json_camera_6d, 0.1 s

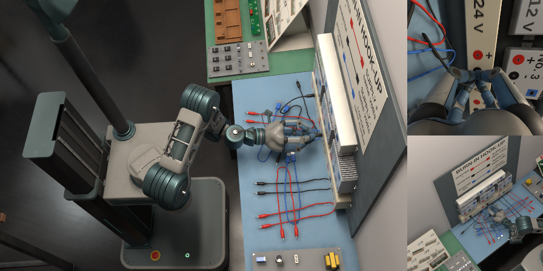R 367 1 1418, 100 -2 2, 3 27 -96, 0, tips 0 -8 156, 9 0 157, 0 11 157, -10 0 157. Base. Camera 1377, -16 -47 -87
{"arm": {"position": [0.367, 0.001, 1.418], "rotation": [-0.012, -0.962, -0.273, 0.029, 0.272, -0.962], "gripper": 0.000, "thumb": [0.000, -0.008, 0.156], "index": [0.009, 0.000, 0.157], "middle": [0.000, 0.011, 0.157], "ring": [-0.010, 0.000, 0.157]}, "base": [0.000, 0.000, 0.000]}

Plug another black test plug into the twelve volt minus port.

{"arm": {"position": [0.361, 0.000, 1.418], "rotation": [-0.003, -0.962, -0.273, 0.038, 0.273, -0.961], "gripper": 0.017, "thumb": [0.000, -0.016, 0.158], "index": [0.017, 0.000, 0.158], "middle": [0.000, 0.017, 0.158], "ring": [-0.017, 0.000, 0.158]}, "base": [0.000, 0.000, 0.000]}
